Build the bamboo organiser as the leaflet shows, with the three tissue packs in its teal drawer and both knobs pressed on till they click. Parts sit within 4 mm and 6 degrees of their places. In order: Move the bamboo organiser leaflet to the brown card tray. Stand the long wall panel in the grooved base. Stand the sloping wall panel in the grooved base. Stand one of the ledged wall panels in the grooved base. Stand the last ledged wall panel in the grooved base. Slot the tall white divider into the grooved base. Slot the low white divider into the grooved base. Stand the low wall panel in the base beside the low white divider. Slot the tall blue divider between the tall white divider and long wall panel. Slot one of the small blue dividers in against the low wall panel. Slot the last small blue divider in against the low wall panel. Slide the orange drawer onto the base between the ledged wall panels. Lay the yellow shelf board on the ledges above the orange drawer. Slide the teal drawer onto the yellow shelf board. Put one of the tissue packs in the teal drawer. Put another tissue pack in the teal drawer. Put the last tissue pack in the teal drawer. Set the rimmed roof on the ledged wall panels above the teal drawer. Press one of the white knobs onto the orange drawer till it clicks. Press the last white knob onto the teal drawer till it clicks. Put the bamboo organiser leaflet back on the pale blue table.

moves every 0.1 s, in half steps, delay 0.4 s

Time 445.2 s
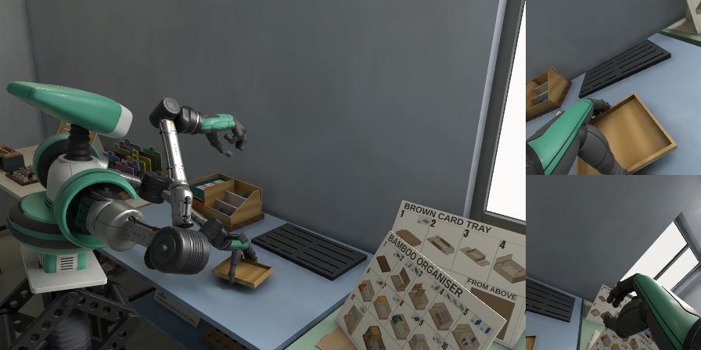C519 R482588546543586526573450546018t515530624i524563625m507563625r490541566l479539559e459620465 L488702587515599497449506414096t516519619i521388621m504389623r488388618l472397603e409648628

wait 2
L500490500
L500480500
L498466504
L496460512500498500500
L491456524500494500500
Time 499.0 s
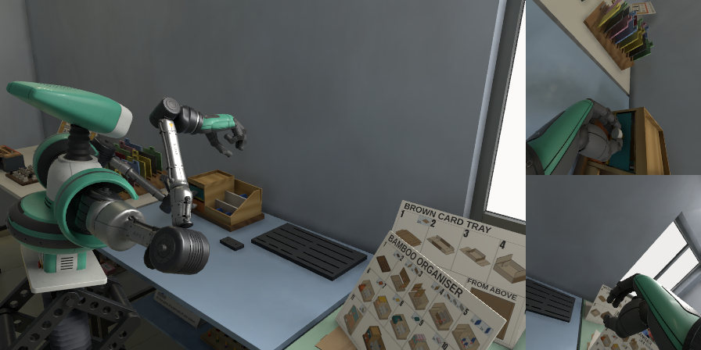C519 R482588546543586526573450546018t515530624i524563625m507563625r490541566l479539559e459620465 L430686712567502574565450443012t515467624i524440626m506442625r490460561l479460554e348632678

hold
hold
Lt502488497r499499499l500499499
hold
hold
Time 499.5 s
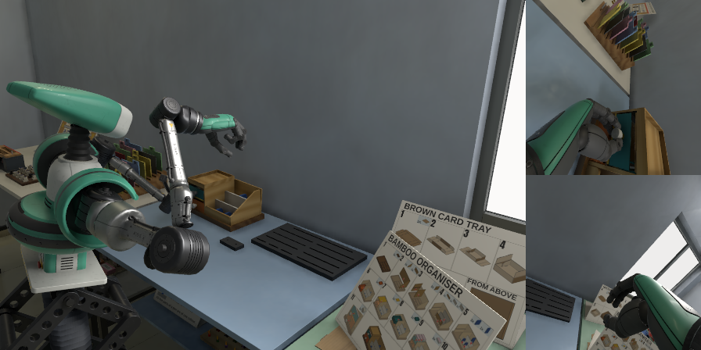C519 R482588546543586526573450546018t515530624i524563625m507563625r490541566l479539559e459620465 L429686712567502574565450443012t515467624i524440626m507442625r490460558l479459552e347632678

Lt501494498i499504499m500502499
Lt499500500i500501500m500501500
Lt500501500i500499500m500499500r501500500
Lt500501500i500498500m500498500
Lt500502500i500498500m500497500
Lt500503500i500497500m500497500
Lt500507500i500493500m500490500r499500503l500502503
Lm500492500r499501503l500501503
Lt500503500r500501507l500501503
Ll501502504
hold
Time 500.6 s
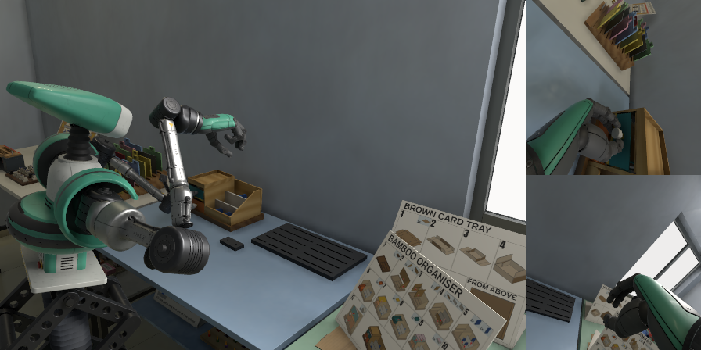C519 R482588546543586526573450546018t515530624i524563625m507563625r490541566l479539559e459620465 L429686712567502574565450443018t515471625i524436626m507438626r491458556l478458551e347632678

Li499500499r500500502l501501503
Lr500500502
Ll500500502
hold
L500500500
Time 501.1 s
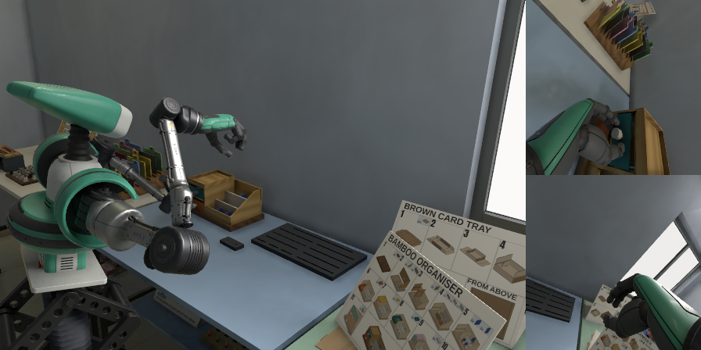C519 R482588546543586526573450546018t515530624i524563625m507563625r490541566l479539559e459620465 L429686712567502574565450443031t515476625i524430626m507430626r490459564l479461557e347632678

Ll500500501
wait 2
L494500494
L490498487
L483494480499498494500
L482490476496494486500
L486482473491490475500
L490476473487486463500
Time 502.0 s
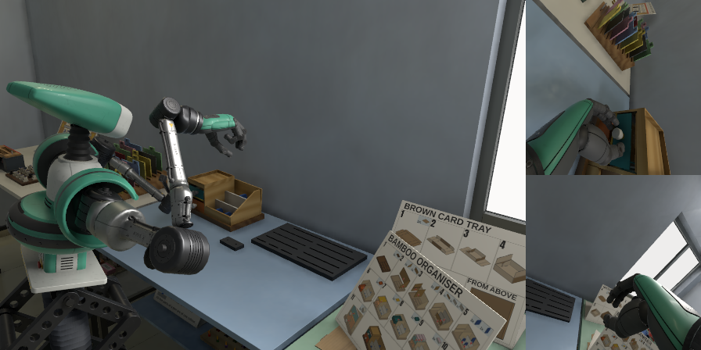C519 R482588546543586526573450546018t515530624i524563625m507563625r490541566l479539559e459620465 L429686711567502574565450443030t515476625i523430625m507430626r490459566l479461560e347632678

L499468475482482452500
L505464478478478445500
L509460480479476443500
L509460480480476442500
L511460479480478442500
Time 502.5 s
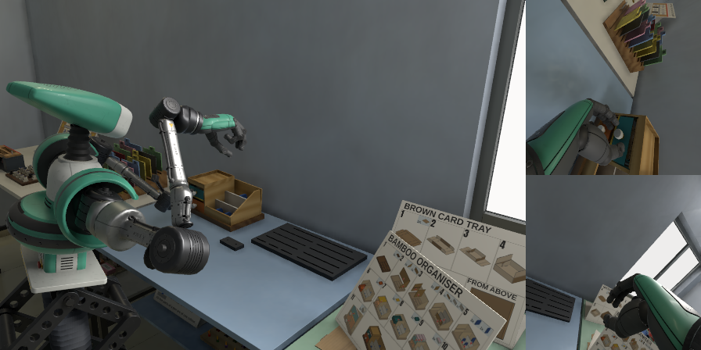C519 R482588546543586526573450546018t515530624i524563625m507563625r490541566l479539559e459620465 L425682705561495579557434452030t515476625i523430625m507430626r490459566l479461560e344632678

L511458479478478441500
L509458480478478441500
L510458482479478443500
L510458482479476443500e506488501
L512454481477476444500
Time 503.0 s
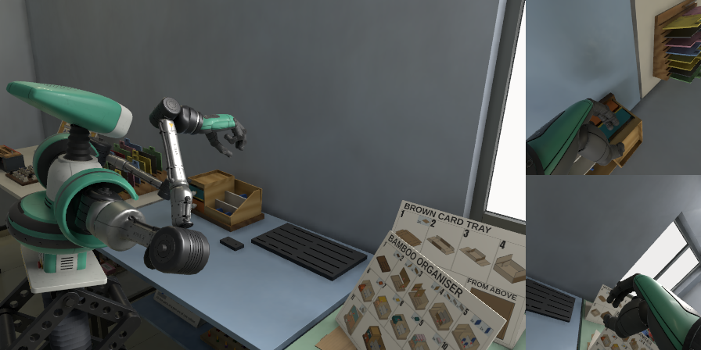C519 R482588546543586526573450546018t515530624i524563625m507563625r490541566l479539559e459620465 L426673701541486590527408473030t515476625i523430625m507430626r490459566l479461560e344632678

L512454481474476443500
L510454482472476444500
L507454481473476446500
L507452481473476446500
L508452483471476445500
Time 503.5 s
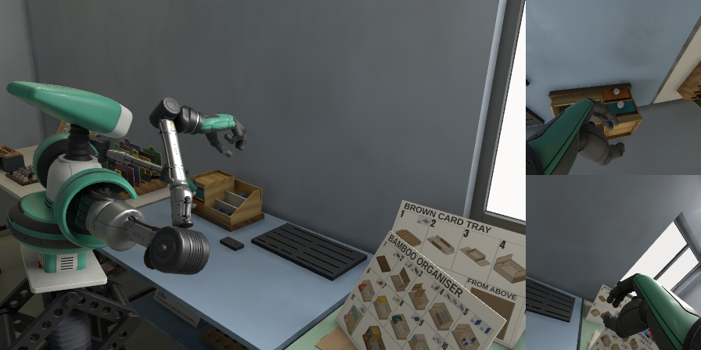C519 R482588546543586526573450546018t515530624i524563625m507563625r490541566l479539559e459620465 L428661696513492599476403495030t515476625i523430625m507430626r490459566l479461560e344629679

L508452483471476445500
L507452484471476445500
L507452484472476447500
L507452484472476447500
L505452485469476446500
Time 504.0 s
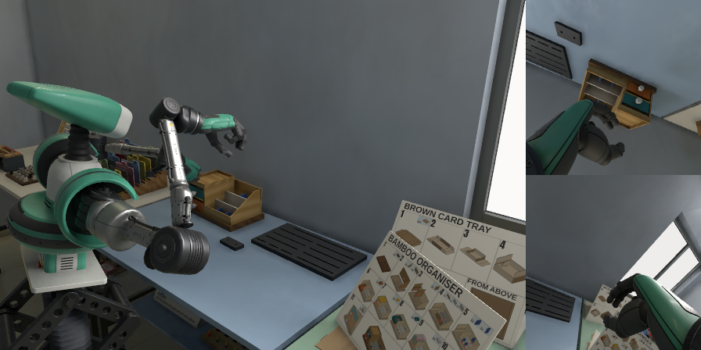C519 R482588546543586526573450546018t515530624i524563625m507563625r490541566l479539559e459620465 L430650691494516598433427508030t515476625i523430625m507430626r490459566l479461560e343627679

L505452485467476447500e481484500
L504450483466478448500
L504448483464480449500
L502450485461480452500
L502450487459480453500
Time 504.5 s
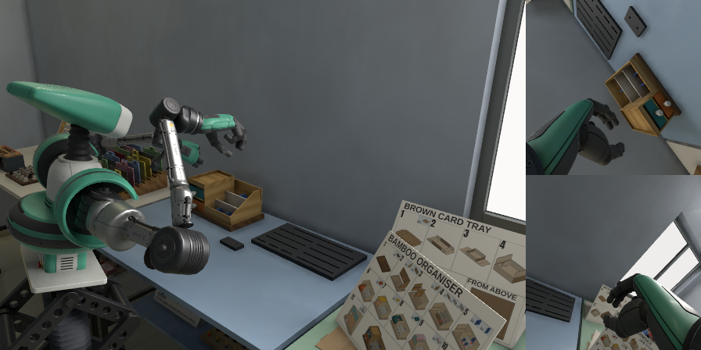C519 R482588546543586526573450546018t515530624i524563625m507563625r490541566l479539559e459620465 L431639687489546588405468505030t515476625i523430625m507430626r490459566l479461560e340625679

L502452487459482453500
L502452487458482451500
L502452487458482451500
L500454486456482452500
L500456486457484454500
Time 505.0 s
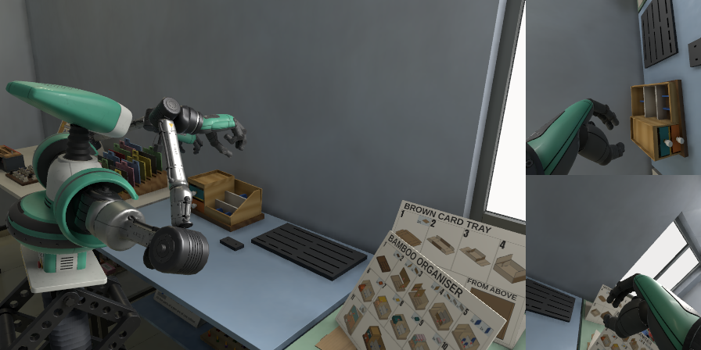C519 R482588546543586526573450546018t515530624i524563625m507563625r490541566l479539559e459620465 L432628682502575566401510491030t515476625i523430625m507430626r490459566l479461560e334622679

L500460488462484458500
L499466491468486463500
L500474493476490473500
L500482496484494482500
L501492497
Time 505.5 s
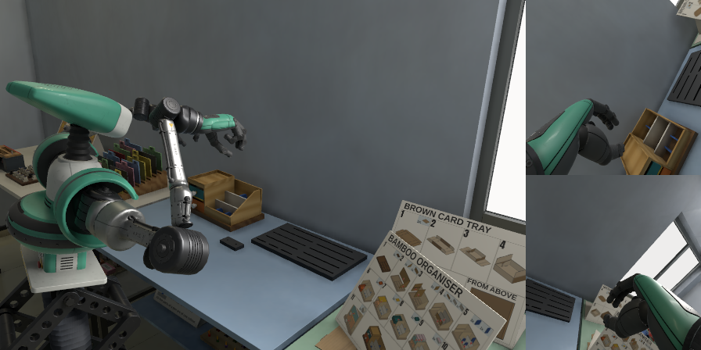C519 R482588546543586526573450546018t515530624i524563625m507563625r490541566l479539559e459620465 L433617677529588537415542467030t515476625i523430625m507430626r490459566l479461560e325619677

hold
L500500500500500500500
hold
hold
B500498500
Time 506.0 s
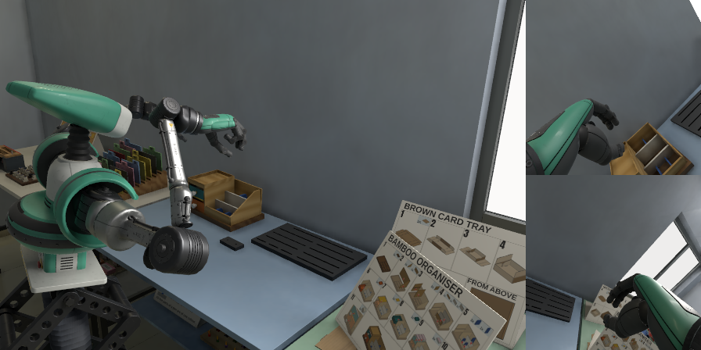C519 R482588546543586526573450546018t515530624i524563625m507563625r490541566l479539559e459620465 L434612675543587526426550455030t515476625i523430625m507430626r490459566l479461560e320618675

B501493500
B503485500
B505476500
B506467500
B507460500
B508453500
